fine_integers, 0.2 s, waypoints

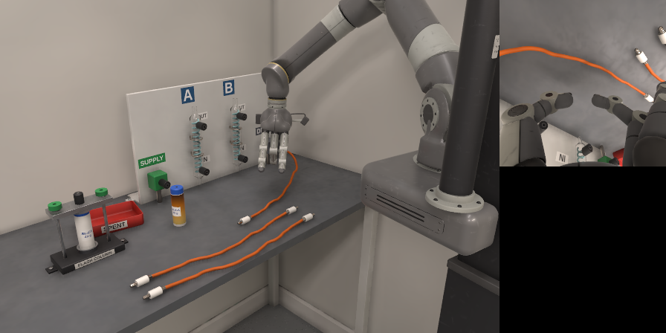R 634 63 106, -2 7 -100, -79 61 6, 30, tips 0 -28 158, 30 125 157, 0 25 160, -30 125 157. Base. Camera -454 780 581, 81 -47 -35, -50 -86 -2
63362,6332,10611,-13847,28075,1161,2990,0,-2803,15752,3034,12483,15675,0,2517,16046,-3034,12502,15669,0,0,0

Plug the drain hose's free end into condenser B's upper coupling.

57608,14324,9611,-19010,24398,1929,2986,0,-2789,15758,3034,12421,15690,0,2583,16004,-3034,12510,15697,34,0,7
